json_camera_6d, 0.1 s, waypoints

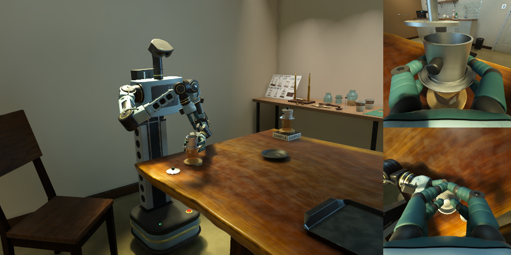R 32 -12 1621, 43 86 26, 10 24 -96, 0, tips 19 -4 130, 19 6 130, -19 13 131, -19 -14 131. L 4 107 1645, -35 34 -87, -93 -5 36, 57, tips 19 36 131, 19 -36 131, -19 -41 131, -19 40 131. Base. Camera 609, -5 -97 -25
{"right": {"position": [0.032, -0.012, 1.621], "rotation": [0.895, -0.445, -0.014, 0.105, 0.241, -0.965], "gripper": 0.000, "thumb": [0.019, -0.004, 0.130], "index": [0.019, 0.006, 0.130], "middle": [-0.019, 0.013, 0.131], "ring": [-0.019, -0.014, 0.131]}, "left": {"position": [0.004, 0.107, 1.645], "rotation": [-0.083, -0.938, -0.336, -0.934, -0.045, 0.355], "gripper": 0.057, "thumb": [0.019, 0.036, 0.131], "index": [0.019, -0.036, 0.131], "middle": [-0.019, -0.041, 0.131], "ring": [-0.019, 0.040, 0.131]}, "base": [0.000, 0.000, 0.000]}

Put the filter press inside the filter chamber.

{"right": {"position": [0.022, -0.009, 1.620], "rotation": [0.896, -0.444, -0.022, 0.095, 0.240, -0.966], "gripper": 0.000, "thumb": [0.019, 0.012, 0.120], "index": [0.019, -0.021, 0.112], "middle": [-0.019, -0.017, 0.113], "ring": [-0.019, 0.017, 0.113]}, "left": {"position": [0.004, 0.107, 1.645], "rotation": [-0.083, -0.938, -0.337, -0.934, -0.045, 0.355], "gripper": 0.042, "thumb": [0.019, 0.023, 0.129], "index": [0.019, -0.015, 0.127], "middle": [-0.019, -0.015, 0.127], "ring": [-0.019, 0.015, 0.127]}, "base": [-0.001, 0.000, 0.000]}
